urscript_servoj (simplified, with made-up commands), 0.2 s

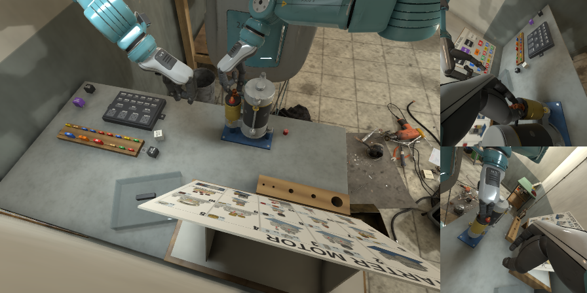R joints 111 44 -95 95 121 -62 -38, 494 -124 262, 0 0 -100, 11 99 0, 10, tips 15 29 124, 16 64 125, 6 44 74. L joints 112 18 -99 129 61 -72 62, 372 -17 201, 14 18 -97, -61 79 6, 4, tips 15 -34 124, 16 -61 125, 7 -44 64. Torso joints 290. Base. Camera 847 83 668, -49 -16 -85, -26 97 -4
right: servoj([1.9318, 0.7616, -1.6619, 1.6581, 2.1131, -1.0872, -0.6548])
right: rq_move(229)
right: set_thumb([0.015, 0.029, 0.124])
right: set_index([0.016, 0.064, 0.125])
right: set_middle([0.006, 0.044, 0.074])
left: servoj([1.9473, 0.3084, -1.7274, 2.2554, 1.0611, -1.2558, 1.0864])
left: rq_move(245)
left: set_thumb([0.015, -0.034, 0.124])
left: set_index([0.016, -0.061, 0.125])
left: set_middle([0.007, -0.044, 0.064])
set_torso([0.290])
set_base([0.000, 0.000, 0.0000])

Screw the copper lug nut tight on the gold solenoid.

right: servoj([1.9361, 0.7642, -1.6603, 1.6624, 2.1138, -1.0889, -0.6516])
right: rq_move(228)
right: set_thumb([0.015, 0.030, 0.125])
right: set_index([0.015, 0.064, 0.125])
left: servoj([1.9397, 0.1146, -1.7313, 2.2506, 0.9916, -1.6547, 1.6825])
left: rq_move(242)
left: set_thumb([0.015, -0.036, 0.124])
left: set_index([0.016, -0.063, 0.125])
left: set_middle([0.006, -0.044, 0.070])
